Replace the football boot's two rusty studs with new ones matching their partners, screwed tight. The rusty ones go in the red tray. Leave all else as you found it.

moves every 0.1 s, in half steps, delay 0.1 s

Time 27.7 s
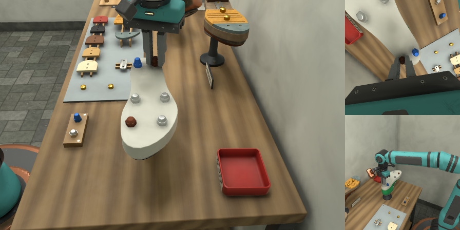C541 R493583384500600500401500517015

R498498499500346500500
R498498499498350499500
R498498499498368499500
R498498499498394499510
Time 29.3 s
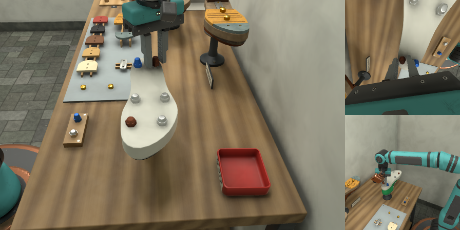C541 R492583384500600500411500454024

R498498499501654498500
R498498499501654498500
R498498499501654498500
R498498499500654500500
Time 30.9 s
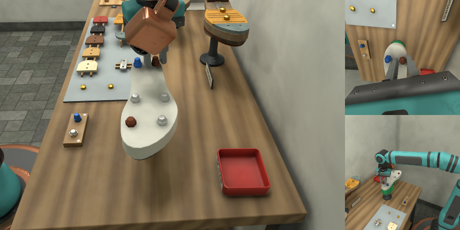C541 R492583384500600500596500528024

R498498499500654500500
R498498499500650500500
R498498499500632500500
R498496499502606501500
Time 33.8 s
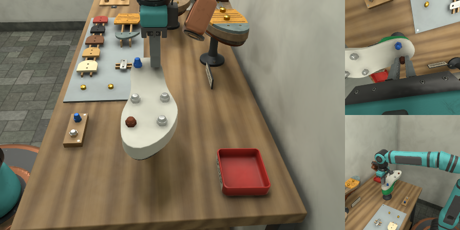C541 R493583384500600500485500599015

R497492501500346500500
R497492501500346500500
R498492499500346500500
R498494499500346500500
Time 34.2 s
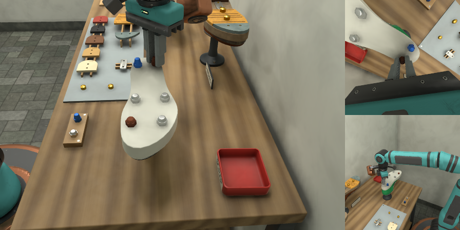C541 R493583384500600500417500555015

R498494499500348500500
R498494499500348500500
R498494499500354500500
R498494499500366500500
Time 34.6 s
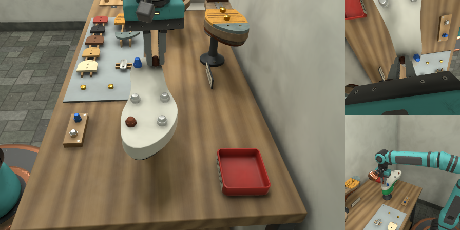C541 R493583384500600500401501486015

R498494499498390499500
R498494499498416499500
R497496501498448499500
hold
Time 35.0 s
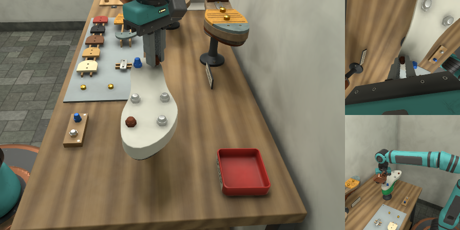C541 R492582384501600500433501426015

R497498501499490502500
R498498499
hold
hold
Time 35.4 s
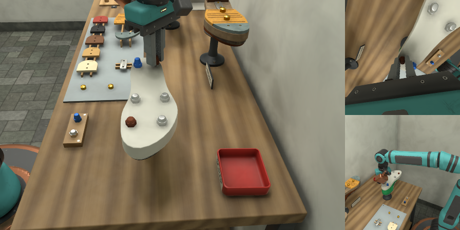C541 R492583384500600500439500421015

R498492499
R498484499
R501468498501504498500
R505454493500508496500
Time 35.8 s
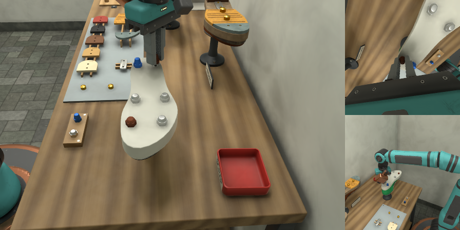C541 R492581384500600500439500421015

R521446481501518492500
R536448465500526489500
R553460453502536486500
R563476444503542484500
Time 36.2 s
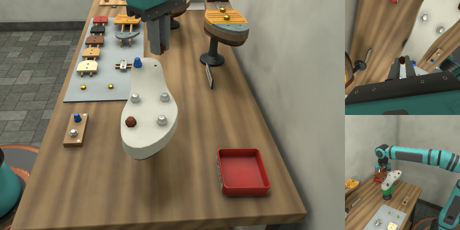C541 R496574381504600500432503427015

R564486440503544482500
R564494442503546482500
R560494445504546480500
R559496447506546481500
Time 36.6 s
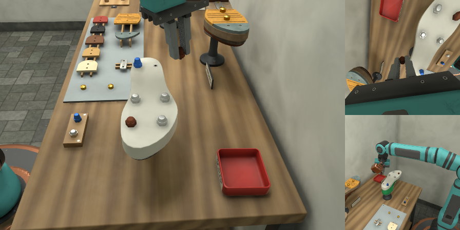C541 R506572372513599500417511446015

R557496448506546481500
R557498448508546482500
R557496448509546480500
R559496449510544481500
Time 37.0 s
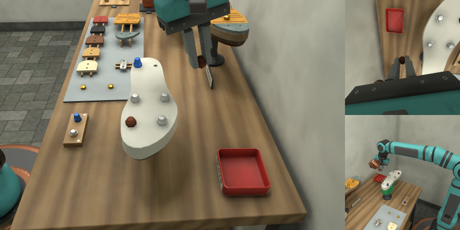C541 R516572364522598499407521469015

R559496447512544481500
R562500446512544481500
R564512442513544479500
R564528440513542479500
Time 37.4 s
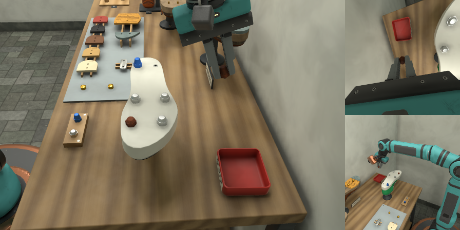C541 R524572357530595499405530491015

R561558443514538482500
R556588450513530486500
R541614461508520491500
R528626475
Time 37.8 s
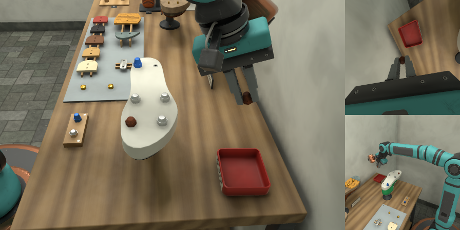C541 R536581347540592499409539515015

R513622486
R504606495
R500580500
R497554501
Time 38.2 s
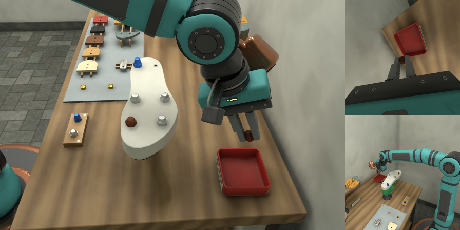C541 R539600344541591499410540518015

R497530501
R497514501
hold
R497500501
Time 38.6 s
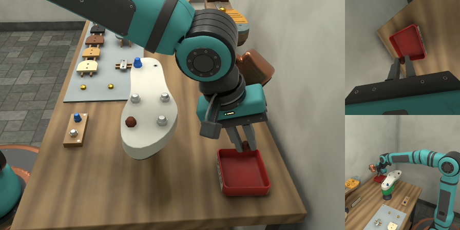C541 R538606344541591499410541518015

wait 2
R497510501
R497522501
R496540500
R496552500
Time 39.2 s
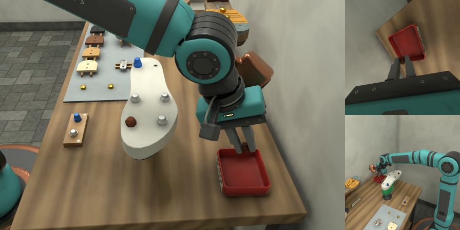C541 R538607344541591499410541518015

R497550501
R497542501
R497528501
R497518501
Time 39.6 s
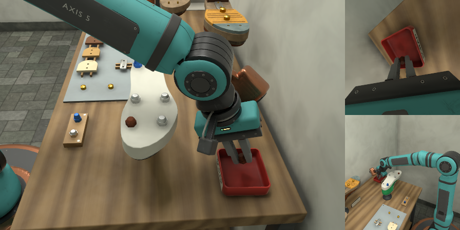C541 R538615344541591499410540518015

R498510499
hold
hold
hold
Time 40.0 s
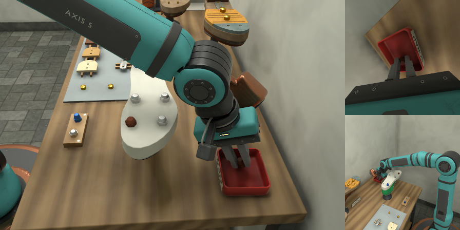C541 R538618344541591499410541518015

hold
R499498502500500500510
R499498502500500500507
hold
hold
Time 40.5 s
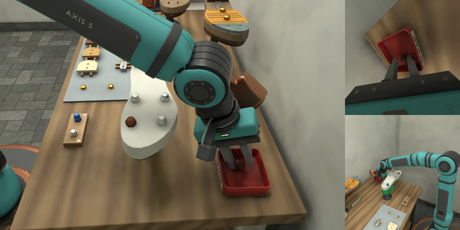C541 R538618344541591499410540518024

R497490501
R497478501
R497454501
R497424501
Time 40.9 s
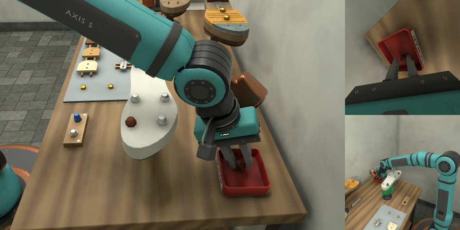C541 R538617344541591499410540518022

R497392501
R497368501
R495354502499500497500
R490348504498500495500
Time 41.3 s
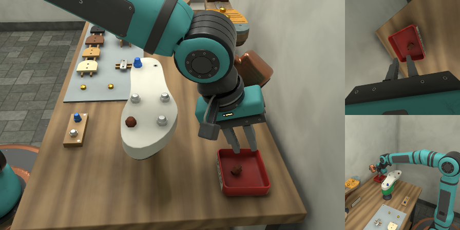C541 R538604344541591499410540518022

R474350511497500486500
R455358518497502477500
R430382527498502469505
R406412536496502464500
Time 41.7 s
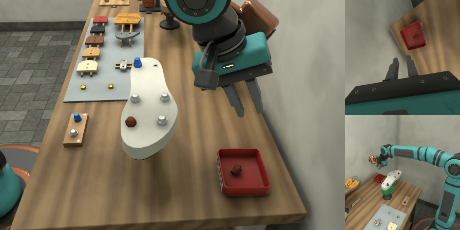C541 R535581346546589498413546518022

R386444543495500461500
R373468548495500461500
R365482551496500464500
R363490553495500470500
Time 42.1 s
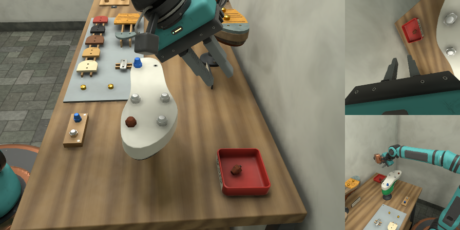C541 R519569351563578496424563517027

R358496553494496484500
R355500554490488502500
R354504551489480521500
R359504551486474533500
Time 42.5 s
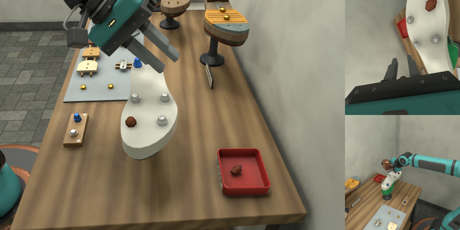C541 R498568360572569494432572514027

R365504547485472539500
R373504544485470541500
R379506540485468541500
R385510540487468540500
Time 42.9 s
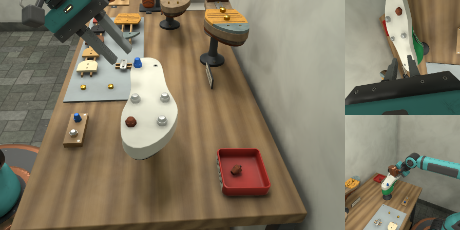C541 R476569367559581497419559498027

R391522536489466541500
R398536535489466541500
R410558529489466541500
R424576526489466541500
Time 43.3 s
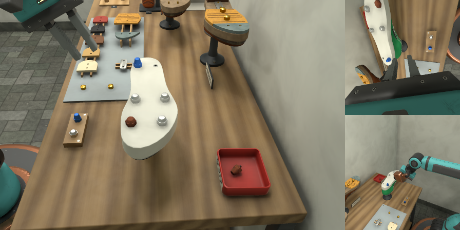C541 R459572373541591500411541479027

R440596518491464542500
R458610512493464543500
R473620508494466541500
R483622504495468537500
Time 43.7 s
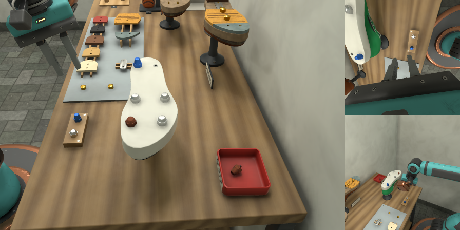C541 R448586377521598501410520460027

R488612502496474529500
R491592501500480522500
R494568499500488515500
R496546500
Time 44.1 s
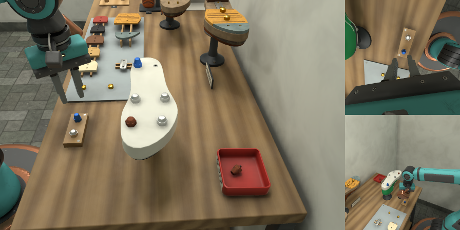C541 R446604377504600500416503446027

R498528499
hold
hold
hold
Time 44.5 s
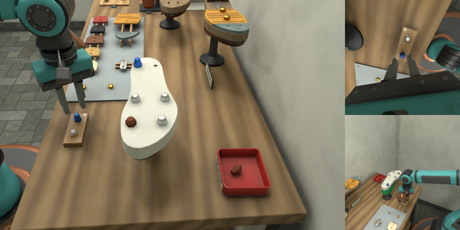C541 R446611377500600500417500444027

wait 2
R498508499
R498518499
R498528499
R500532500
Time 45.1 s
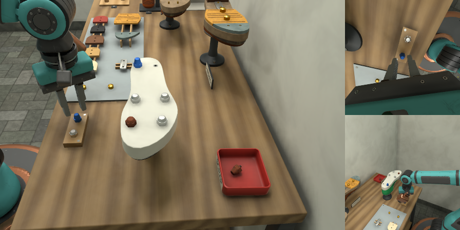C541 R446612377500600500417500444027

R498530499
R498524499
R498516499
R498512499
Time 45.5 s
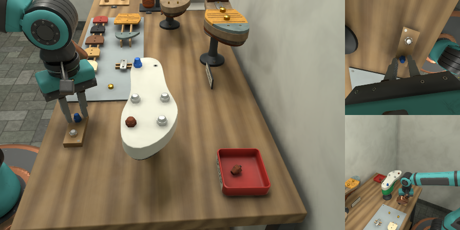C541 R446617377500600500417500444027

hold
hold
hold
hold
R499498502498498499473
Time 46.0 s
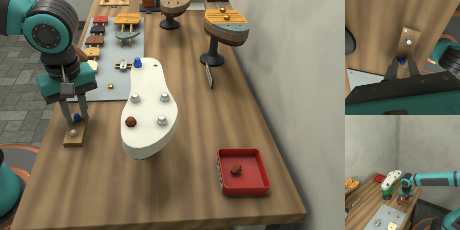C541 R446618377500600500417500444027

hold
hold
hold
R498496499
R498490499
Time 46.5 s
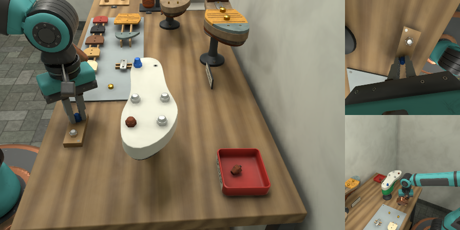C541 R446618377500600499418500443015

R498476499
R498460499500498500500
R498436499500494500500
R498408499500488500500
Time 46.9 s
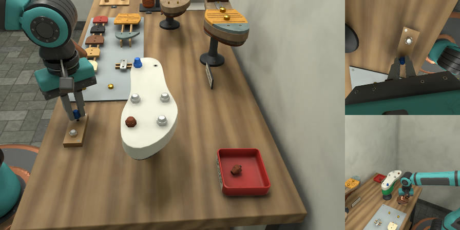C541 R446615377500600499418500443015

R498382499500480500500
R500366500500474500500
R504358502500468500500
R514356502500466500500
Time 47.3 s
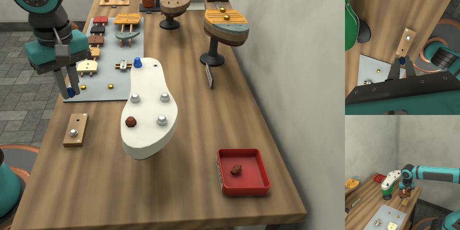C541 R446600377500600500423500436015

R536368507500464500500
R563388509500464500500
R593418516499464502500
R618448520499464502500
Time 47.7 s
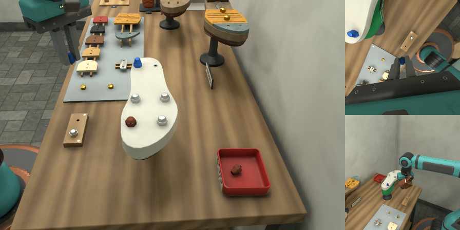C541 R452577378501600500438500421015

R634474522499464502500
R642490523500464500500
R638498522501468498500
R628502520501474498500
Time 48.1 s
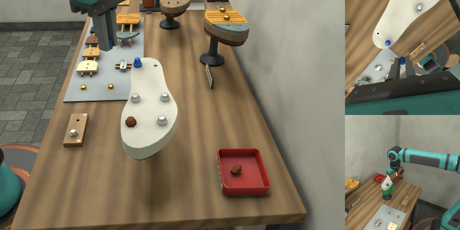C541 R469572381499600500453499412015

R608506517501482498500
R583512514
R557518509500494500500
R533518505
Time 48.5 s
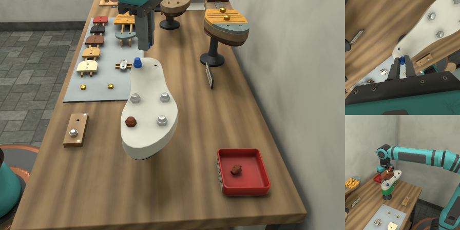C541 R489574384500600500464500407015

R514516502
hold
R500504500501500498500
hold
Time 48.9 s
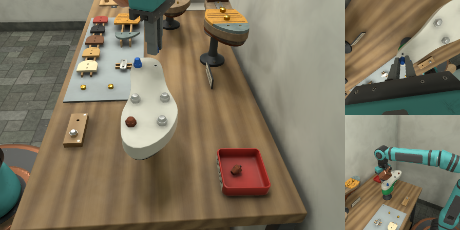C541 R492576384500600500465500406015

hold
hold
R498508499
R499518497
R499528497
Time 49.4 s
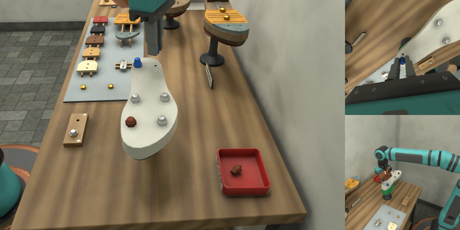C541 R492577384500600500465500406015

R499530497
R498528499
R498522499
R498514499
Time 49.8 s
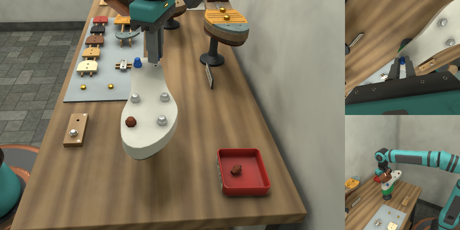C541 R493581384500600500465500406015

R498508499
hold
hold
hold
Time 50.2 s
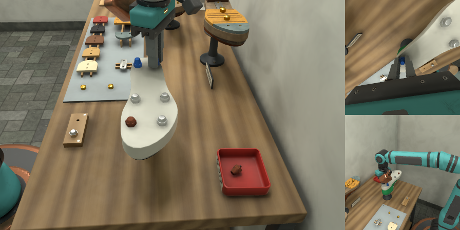C541 R493584384500600500465500406015

R500502500500526500500
R500502500500556500500
R500502500500596500500
R500502500500624500500
R500502500500642500500
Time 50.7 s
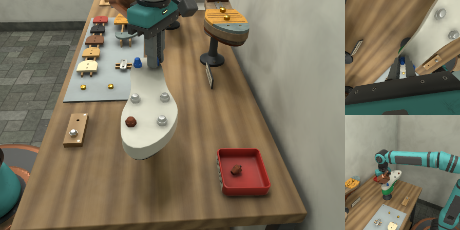C541 R493584384500600500444500417015

R500502500501650498500
R500502500501654498500
R500502500501654498500
R500502500501656498500
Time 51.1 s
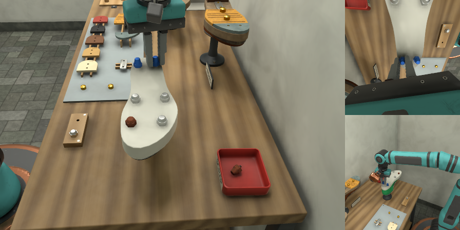C541 R493584384500600500402500480015

R500502500501656498500
R500502500501656498500
R500502500499654497500
R500502500499654497500
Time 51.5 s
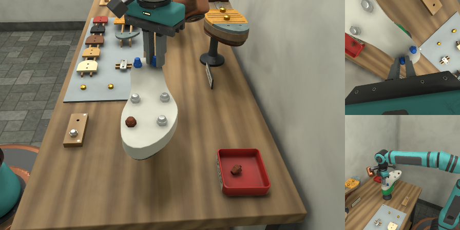C541 R492584384500600500420500560015

R500502500499654497500
R500502500499656497500
R500502500499656497500
R500502500499656497500
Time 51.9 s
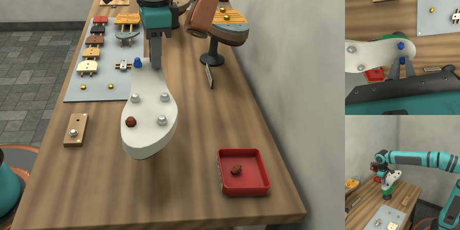C541 R492584384500600500490500600015

R500502500501654498500
R500502500500654500500
R500502500500654500500
R500502500500656500500
